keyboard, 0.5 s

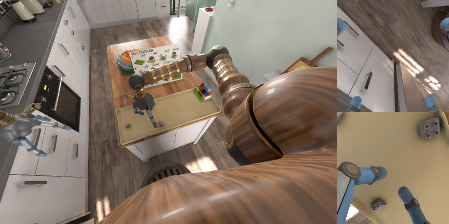R -156 685 428, 0 100 1, 85 -1 52, 36, tips 0 -28 179, 144 0 159, 0 28 179, -146 0 157. L -682 603 215, 0 100 0, 91 0 42, 195, tips 0 110 179, 110 0 179, 0 -110 179, -110 0 179. Camera 765, 0 85 52, 100 0 0

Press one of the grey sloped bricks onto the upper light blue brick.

R> a96 f11 s58 q2
